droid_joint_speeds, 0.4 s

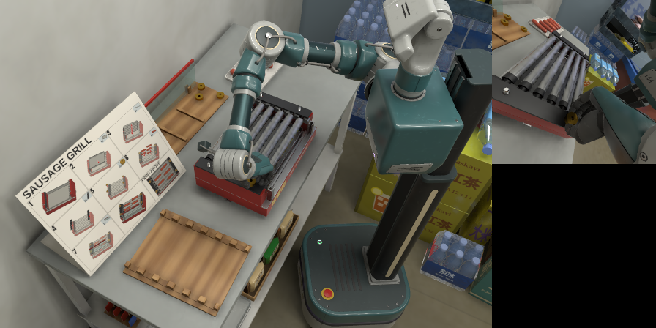R joints 106 0 -113 85 -55 103 25, 425 51 130, 1 0 -100, -62 -78 0, 19, tips 15 30 124, 22 65 126, 3 63 124, -13 59 122, -27 60 109. Torso joints 622. Base. Camera 479 815 1196, -3 -61 -79, -100 4 1

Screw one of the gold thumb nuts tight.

[-0.05, 0.44, -0.02, 0.03, 0.60, -0.69, 1.47, 0.96, 0.000, 0.000, 0.000, 0.000, 0.000, 0.000, 0.000, 0.000, 0.000, 0.000, 0.000, 0.000, 0.000, 0.000, 0.000, 0.000, 0.000, 0.000, 0.000]
